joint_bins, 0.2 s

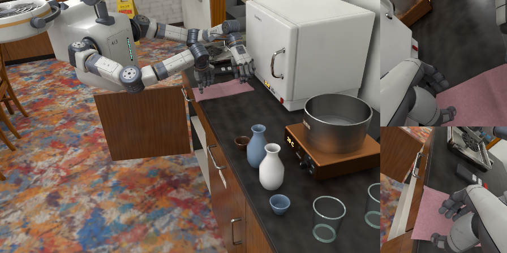R joints 76 5 -65 62 99 -86 -62, 438 86 850, 0 1 -100, -45 89 1, 35, tips 15 22 124, 21 72 125, 4 72 125, -12 72 122, -28 74 109. L joints 57 42 -35 81 69 -78 -14, 551 215 854, -1 -2 -100, -81 58 0, 35, tips 15 -22 124, 21 -72 125, 4 -72 125, -12 -72 122, -28 -75 109. Torso joints 450. Camera 1138 -977 1494, -50 67 -55, 84 54 -10

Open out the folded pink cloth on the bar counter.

129 128 129 122 128 126 123 94 128 128 128 128 128 128 128 128 128 128 128 128 128 128 128 131 123 126 124 125 128 129 93 128 128 128 128 128 128 128 128 128 128 128 128 128 128 128 128
